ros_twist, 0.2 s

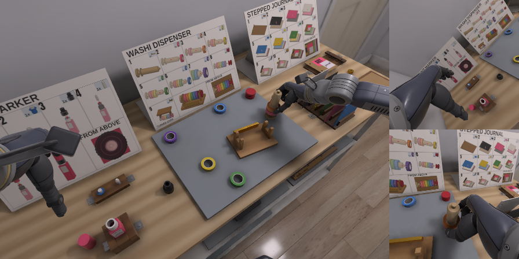R 610 -197 912, 18 47 -87, 93 -36 0, 28, tips 15 17 124, 15 74 126, 6 45 63, -10 43 57, -22 41 51. L 393 423 1170, 0 0 -100, -100 0 0, 96, tips 15 12 123, 21 -106 124, 4 -106 125, -13 -107 122, -28 -104 102. Base. Camera 148 257 1507, 60 -18 -78, -33 -94 -3

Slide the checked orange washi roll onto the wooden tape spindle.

right_twist: {linear: {x: -0.002, y: 0.002, z: 0.014}, angular: {x: 0.00, y: 0.00, z: 0.00}}
right_gripper: {position: 0.030}
right_thumb: {thumb_x: 0.001, thumb_y: -0.023, thumb_z: 0.000}
right_index: {index_x: 0.003, index_y: 0.022, index_z: 0.000}
right_middle: {middle_x: 0.000, middle_y: 0.000, middle_z: 0.000}
right_ring: {ring_x: 0.000, ring_y: 0.000, ring_z: 0.000}
right_little: {little_x: 0.000, little_y: 0.000, little_z: 0.000}
left_twist: {linear: {x: 0.000, y: 0.000, z: 0.000}, angular: {x: 0.00, y: 0.00, z: 0.00}}
left_gripper: {position: 0.096}
left_thumb: {thumb_x: 0.000, thumb_y: 0.000, thumb_z: 0.000}
left_index: {index_x: 0.000, index_y: 0.000, index_z: 0.000}
left_middle: {middle_x: 0.000, middle_y: 0.000, middle_z: 0.000}
left_ring: {ring_x: 0.000, ring_y: 0.000, ring_z: 0.000}
left_little: {little_x: 0.000, little_y: 0.000, little_z: 0.000}
cmd_vel: {linear: {x: 0.000, y: 0.000}, angular: {z: 0.00}}
